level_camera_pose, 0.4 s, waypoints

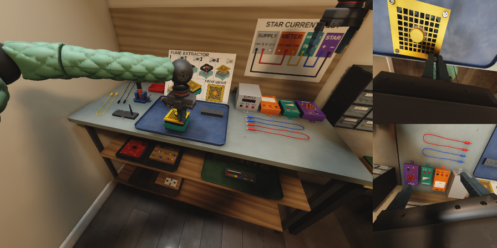R 513 114 584, 0 100 0, -99 0 -11, 110. L -20 379 515, 0 100 0, 94 0 -35, 7. Camera 1260, 0 62 78, 100 0 0
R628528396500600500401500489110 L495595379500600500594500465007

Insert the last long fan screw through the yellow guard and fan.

L495595379500600500565500424014
